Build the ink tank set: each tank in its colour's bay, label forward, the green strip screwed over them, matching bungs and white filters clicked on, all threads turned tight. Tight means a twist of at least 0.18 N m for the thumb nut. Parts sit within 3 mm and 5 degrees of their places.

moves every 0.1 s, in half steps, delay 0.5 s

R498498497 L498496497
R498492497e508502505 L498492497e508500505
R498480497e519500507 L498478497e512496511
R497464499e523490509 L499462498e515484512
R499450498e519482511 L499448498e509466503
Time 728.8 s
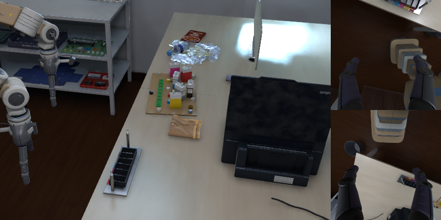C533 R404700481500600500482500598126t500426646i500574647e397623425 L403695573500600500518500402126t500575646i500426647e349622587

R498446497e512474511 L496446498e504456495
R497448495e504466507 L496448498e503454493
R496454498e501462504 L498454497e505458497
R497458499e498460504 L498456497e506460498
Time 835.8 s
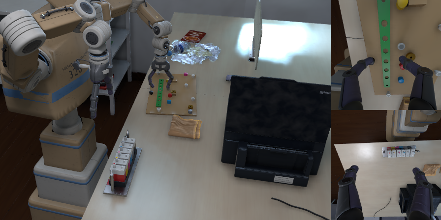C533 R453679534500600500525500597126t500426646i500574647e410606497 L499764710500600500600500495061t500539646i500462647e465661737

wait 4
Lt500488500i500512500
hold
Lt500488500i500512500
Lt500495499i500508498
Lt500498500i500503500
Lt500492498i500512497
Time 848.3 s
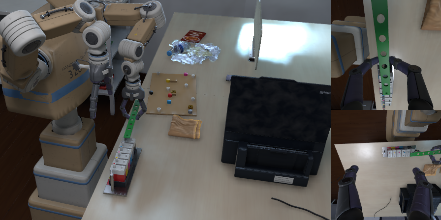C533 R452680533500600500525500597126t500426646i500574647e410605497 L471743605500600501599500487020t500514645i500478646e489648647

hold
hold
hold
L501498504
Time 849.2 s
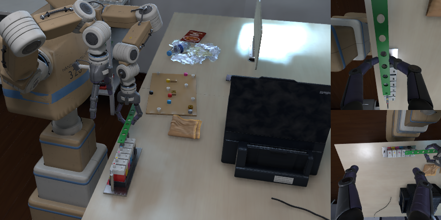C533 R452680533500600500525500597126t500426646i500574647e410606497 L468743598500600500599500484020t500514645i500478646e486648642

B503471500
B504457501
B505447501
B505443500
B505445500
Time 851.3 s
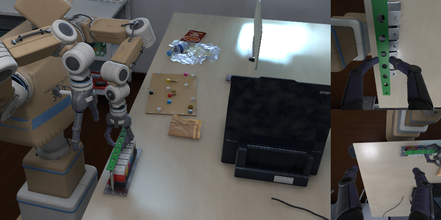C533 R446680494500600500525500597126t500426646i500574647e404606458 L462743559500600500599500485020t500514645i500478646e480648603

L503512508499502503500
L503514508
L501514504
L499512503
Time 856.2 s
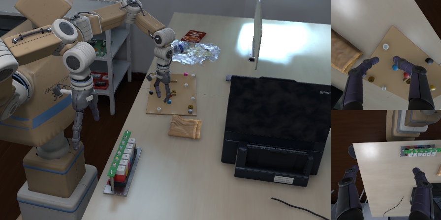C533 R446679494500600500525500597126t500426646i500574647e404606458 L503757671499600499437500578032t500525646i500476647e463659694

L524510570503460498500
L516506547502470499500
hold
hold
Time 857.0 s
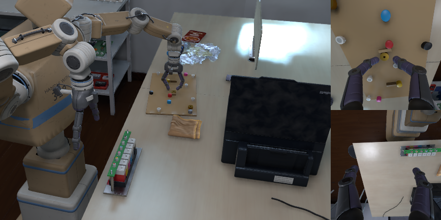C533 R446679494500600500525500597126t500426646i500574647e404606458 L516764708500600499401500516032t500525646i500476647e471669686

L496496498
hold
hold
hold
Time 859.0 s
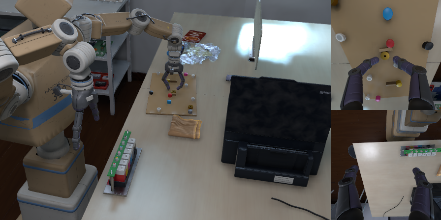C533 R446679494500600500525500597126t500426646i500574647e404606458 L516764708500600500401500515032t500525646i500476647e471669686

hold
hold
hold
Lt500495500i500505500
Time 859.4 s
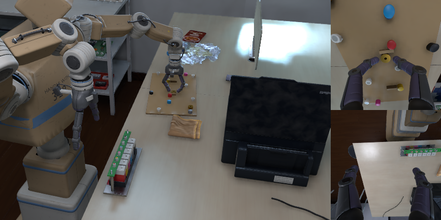C533 R446679494500600500525500597126t500426646i500574647e404606458 L516768708500600500401500515032t500525646i500476647e473672683

L497496499500502500500
L497496499500504500500i500505500
L496496498502504499500t500495500i500505500
L496496498502504499500t500500501i500505500
Lt500498499i500504499
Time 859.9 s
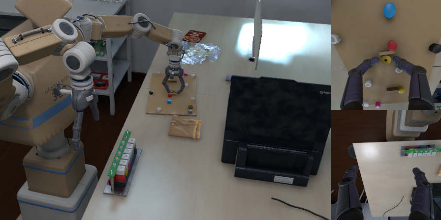C533 R446679494500600500525500597126t500426646i500574647e404606458 L516770708500600500401500515032t500525646i500476647e473673683

L496496498500502500500t500496498i500507497
L495490496500504500500
L492470488500504500500t500494499i500507498
L488450474500504500500
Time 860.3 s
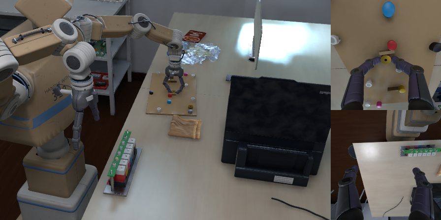C533 R446679494500600500525500597126t500426646i500574647e404606458 L516770708500600500401500517022t500519646i500481647e473673683

L475452443500506500500
L465460413500510500500
L462470401500514500500
L460474395498516501500
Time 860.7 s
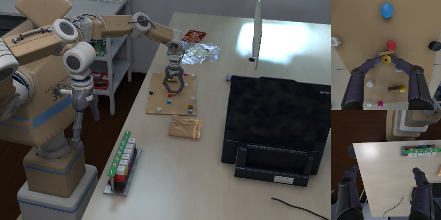C533 R446679494500600500525500597126t500426646i500574647e404606458 L516769707500600500402500520021t500520646i500482646e472672683

L459478396498516501500
L459478396498516501500e506488498
L457478394498518501500e515486490
L459478393498520501500
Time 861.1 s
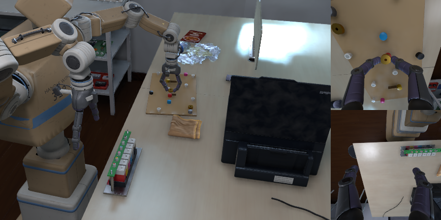C533 R446679494500600500525500597126t500426646i500574647e404606458 L511760694501600501403500525021t500519646i500481647e465664693

L459480396499520503500
L460478397498520504500
L460478397498520501500
L457478394498522501500
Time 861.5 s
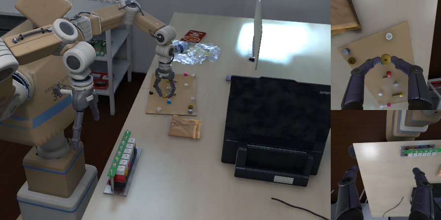C533 R446679494500600500525500597126t500426646i500574647e404606458 L504756673501600501407501536021t500519646i500481647e461661696

Re504500502 L459478396498522501500e554484436
L460478395499522503500e558472420
L461478396499522503500e555470412
L461478399498522501500
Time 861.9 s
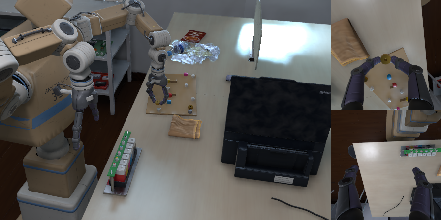C533 R446679494500600500525500597126t500426646i500574647e404606458 L495752651501600500413500550021t500519646i500481647e467659691

L457478397498522501500e542474399
L460478397500522500500e536468391
L461480399500520500500e525474388
L461480399498520501500
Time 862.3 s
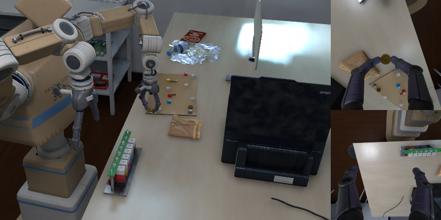C533 R446679494500600500525500597126t500426646i500574647e404605458 L487748629500600501422500563021t500519646i500481647e478656678

L461484399498520501500
L460490397498518501500
L459496396500518500500
L461498399500516500500
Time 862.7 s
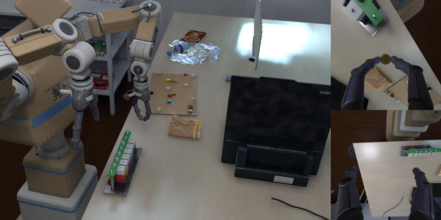C533 R446679494500600500525500597126t500426646i500574647e404605458 L479744607500600501434500575021t500519646i500481647e487650656

L461500399497516499500e475502399
L462500405497514499500e470504410
L468500421497512499500e466504422
L474500441498510501500
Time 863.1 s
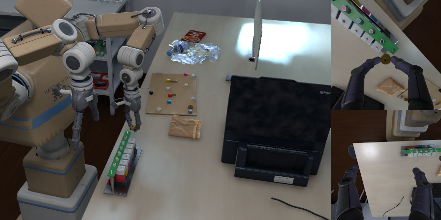C533 R446679494500600500525500597126t500426646i500574647e404606458 L471741585500600501444499583021t500519646i500481647e489648632

L487498468
hold
hold
hold
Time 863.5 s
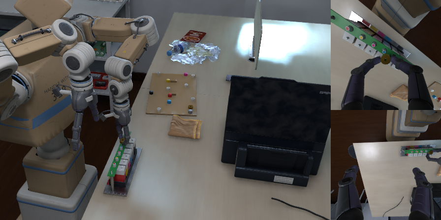C533 R446680494500600500525500597126t500426646i500574647e404605458 L463742564500600501454499589021t500519646i500481647e483649610

hold
hold
L499498503
L502500506
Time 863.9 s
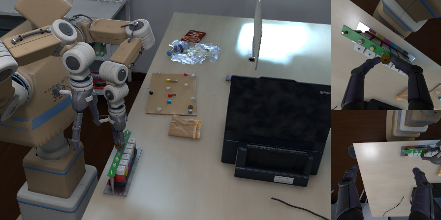C533 R446680494500600500525500597126t500426646i500574647e404606458 L461742558500600500457500590021t500519646i500481647e480649602

hold
hold
hold
B500498500
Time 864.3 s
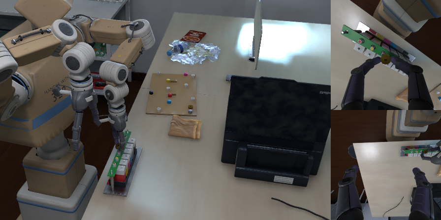C533 R446680494500600500525500597126t500426646i500574647e404606458 L461742558500600500457500590021t500519646i500481647e480649602

B501488500
B503473500
B505459500
B506450500
B506449500
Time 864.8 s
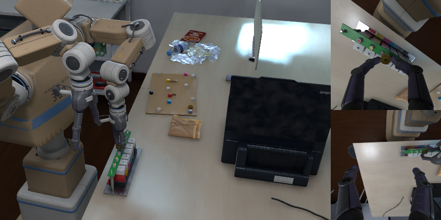C533 R446680494500600500525500597126t500426646i500574647e404606458 L461742558500600500457500590021t500519646i500481647e480650603

B505456500
B503469500
B502484500
hold
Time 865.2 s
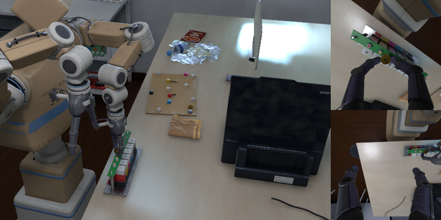C533 R445679485500600500525500597126t500426646i500574647e402606448 L460742549499600500457500590021t500519646i500481647e478650592

hold
hold
hold
hold
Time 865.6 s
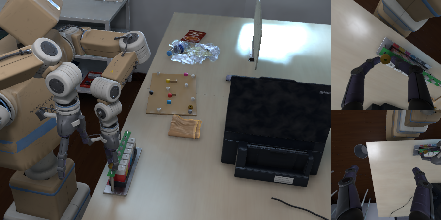C533 R442680464500600501525499597126t500426646i500574647e400606430 L457742529500600500457500590021t500519646i500481647e476650575

hold
hold
hold
hold
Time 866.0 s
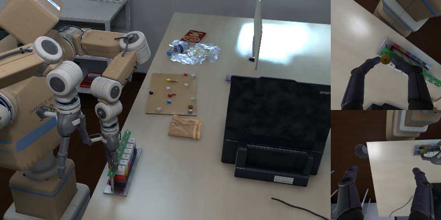C533 R442679465500600500524500597126t500426646i500574647e400606429 L458742530499600500457500590021t500519646i500481647e476650574

hold
L497506502
L496512505
L499514506
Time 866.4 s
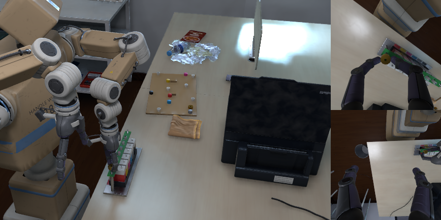C533 R442680464500600500525500597126t500426646i500574647e400606428 L457742529500600500457500590021t500519646i500481647e476650573

L499512503
L499510503
L498508504
L498506504
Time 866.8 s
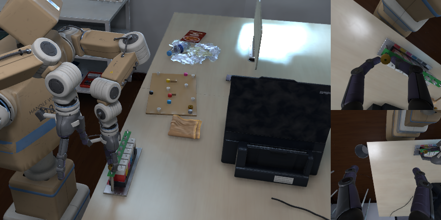C533 R442680464500600500525500597126t500426646i500574647e400606428 L457743529500600500457500590021t500519646i500481647e476650573

L499506503
hold
hold
hold
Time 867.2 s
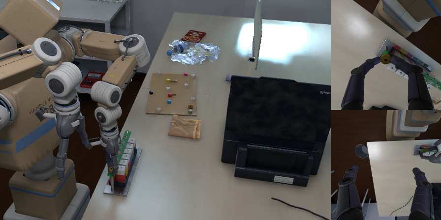C533 R442680464500600500525500597126t500426646i500574647e400606428 L457746529500600500457500590021t500519646i500481647e476652573

L499500503499548498500t500492497i500512496
L499500503499598498500t500489495i500517494
L499498503500620500500e492472491
L498498504500622500500t500489496i500518494
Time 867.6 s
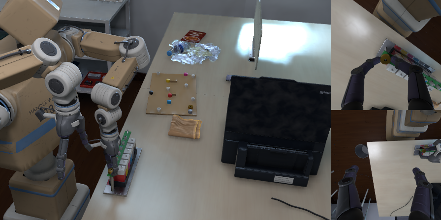C533 R442680464500600500525500597126t500426646i500574647e400606429 L457748529500600500457500590020t500518646i500481647e476653573

L498500504500620500500
R497498502 L498498504500620500500
L498498504500622500500e485474488
L496498505499620498500
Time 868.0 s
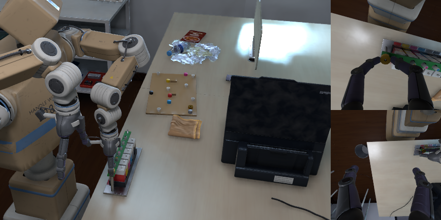C533 R442680464500600500525500597126t500426646i500574647e400606429 L457748529500600500501500600019t500517646i500481647e476652572

L496498505501620497500e494490494
L497498507502622499500
L499500506500620500500e500502500
L499500506500620500500
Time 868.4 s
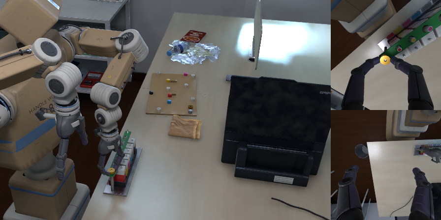C533 R442680464500600500525500597126t500426646i500574647e400605428 L457748529500600500578501562019t500517646i500481647e474647571

L499498506502622499500e499502498
L499498506502622499500e503506501
L500500507500620500500e504506502
L500500507500618500500e500498500
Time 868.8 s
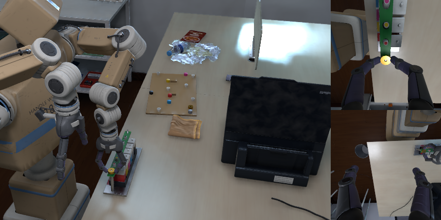C533 R442680464500600500525500597126t500426646i500574647e400606428 L457748529500600500598500480019t500518646i500482647e472643569

L502500506499620498500e500500500
L501500504499620498500e504508502
L501498504500620500500t500487495i500515494
L501498504502620499500e499502498
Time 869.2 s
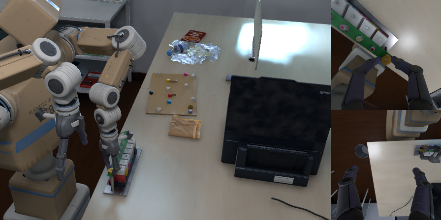C533 R442680464500600500525500597126t500426646i500574647e400606429 L457748529500600500546500411019t500519646i500483647e472643569

L501500504501620497500
L501500504500622500500e505508504
L501498504500622500500
L499498503500620500500
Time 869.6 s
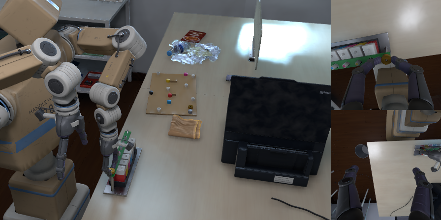C533 R442680464500600500525500597126t500426646i500574647e400606428 L457748529500600499460499408019t500519646i500483647e472643569

L499498503499622498500
L499498503500612500500e494494494
L501500504500572500500
L501500504500528500500e503508501
